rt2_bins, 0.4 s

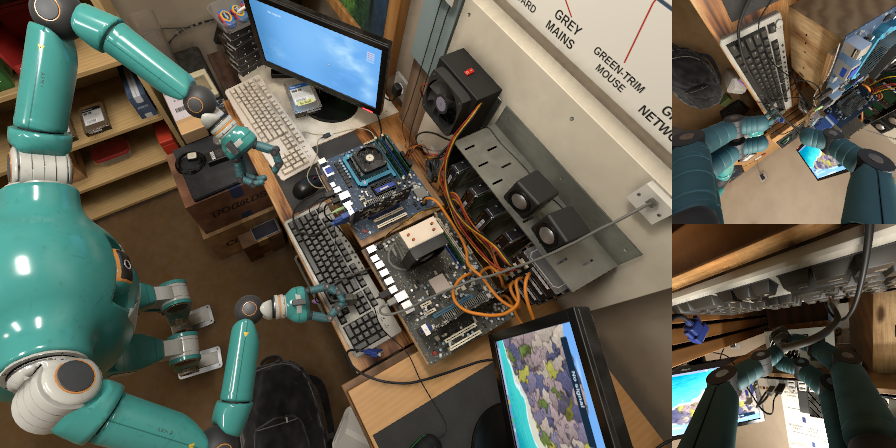R 629 -210 840, 96 -19 -19, 21 97 8, 0, tips 0 -9 143, 12 15 147, -12 -3 140. L 553 107 1002, 43 -64 -63, 81 -4 59, 30, tips 0 24 130, 12 -23 131, -12 -23 131. Base. Camera 530 -395 1776, 16 38 -91, 94 -34 2

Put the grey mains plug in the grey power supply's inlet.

0 128 128 130 128 128 128 255 128 125 130 128 130 129 128 130 129 128 128 128 128 128 128 195 128 128 128 128 128 128 128 128 128 128 128 128
